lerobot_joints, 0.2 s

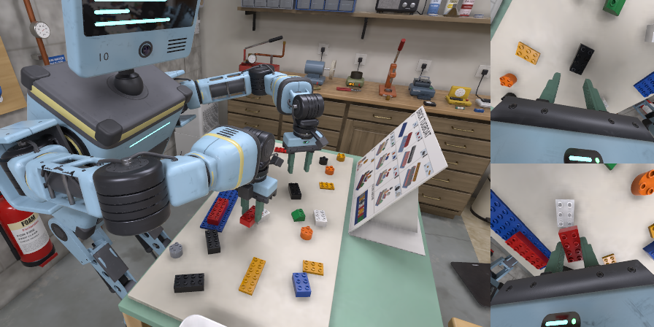R joints 131 15 -100 96 -78 83 2, 477 -17 66, 0 -1 -100, 97 -23 0, 30. L joints 131 40 -98 93 -80 90 -4, 548 218 92, 0 0 -100, -83 -56 0, 44. Torso joints 389. Base. Camera 661 -563 571, -30 80 -52, 93 37 3
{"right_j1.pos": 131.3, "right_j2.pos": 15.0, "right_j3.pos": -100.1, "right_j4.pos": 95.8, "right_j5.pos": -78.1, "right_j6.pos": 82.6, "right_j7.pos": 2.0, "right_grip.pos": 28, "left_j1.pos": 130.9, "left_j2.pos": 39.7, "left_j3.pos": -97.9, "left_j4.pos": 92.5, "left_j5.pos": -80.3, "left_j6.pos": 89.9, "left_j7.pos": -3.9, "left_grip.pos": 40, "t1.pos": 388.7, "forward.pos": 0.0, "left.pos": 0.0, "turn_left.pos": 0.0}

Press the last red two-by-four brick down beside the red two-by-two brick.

{"right_j1.pos": 131.7, "right_j2.pos": 10.7, "right_j3.pos": -98.4, "right_j4.pos": 99.7, "right_j5.pos": -78.0, "right_j6.pos": 82.5, "right_j7.pos": 3.3, "right_grip.pos": 0, "left_j1.pos": 130.9, "left_j2.pos": 39.8, "left_j3.pos": -97.9, "left_j4.pos": 92.6, "left_j5.pos": -80.3, "left_j6.pos": 89.9, "left_j7.pos": -3.9, "left_grip.pos": 40, "t1.pos": 388.7, "forward.pos": 0.0, "left.pos": 0.0, "turn_left.pos": 0.0}
